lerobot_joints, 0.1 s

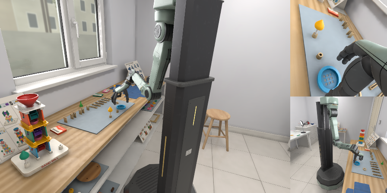R joints 7 10 96 38 -102 -78, 525 67 69, 0 0 -100, 17 99 0, 96, tips 19 -2 149, 31 114 150, 8 114 150, -13 49 80. Torso joints 636. Base. Camera -619 632 595, 76 -55 -35, -57 -82 4
{"j1.pos": 7.5, "j2.pos": 10.2, "j3.pos": 96.5, "j4.pos": 38.1, "j5.pos": -101.9, "j6.pos": -77.8, "grip.pos": 83, "thumb_x.pos": 19.1, "thumb_y.pos": -1.5, "thumb_z.pos": 149.0, "index_x.pos": 31.1, "index_y.pos": 113.8, "index_z.pos": 150.1, "middle_x.pos": 8.1, "middle_y.pos": 113.7, "middle_z.pos": 149.8, "ring_x.pos": -13.3, "ring_y.pos": 48.6, "ring_z.pos": 79.9, "t1.pos": 636.0, "forward.pos": 0.0, "left.pos": 0.0, "turn_left.pos": 0.0}

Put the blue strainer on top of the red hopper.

{"j1.pos": 7.3, "j2.pos": 10.0, "j3.pos": 95.5, "j4.pos": 37.5, "j5.pos": -100.8, "j6.pos": -78.5, "grip.pos": 83, "thumb_x.pos": 19.2, "thumb_y.pos": -1.4, "thumb_z.pos": 149.1, "index_x.pos": 31.1, "index_y.pos": 113.2, "index_z.pos": 150.1, "middle_x.pos": 8.1, "middle_y.pos": 113.9, "middle_z.pos": 149.8, "ring_x.pos": -13.3, "ring_y.pos": 48.5, "ring_z.pos": 79.2, "t1.pos": 636.0, "forward.pos": 0.3, "left.pos": -0.1, "turn_left.pos": 0.0}
